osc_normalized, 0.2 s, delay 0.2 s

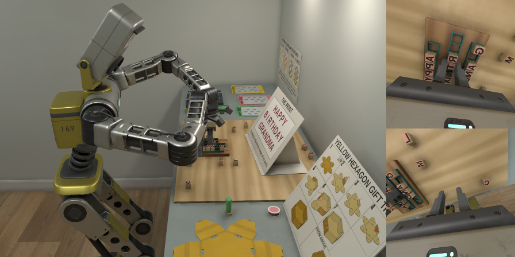R 398 -96 105, 0 0 -100, -32 -95 0, 28. L 469 84 50, 0 0 -100, -14 -99 0, 19. Base. Camera 223 -1328 790, 11 90 -43, 99 -14 -3

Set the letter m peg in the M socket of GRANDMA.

[0.036, 0.017, -0.016, 0.000, 0.000, 0.000, 0.49, 0.001, 0.001, 0.028, 0.000, 0.000, 0.000, 0.38, 0.000, 0.000, 0.000]
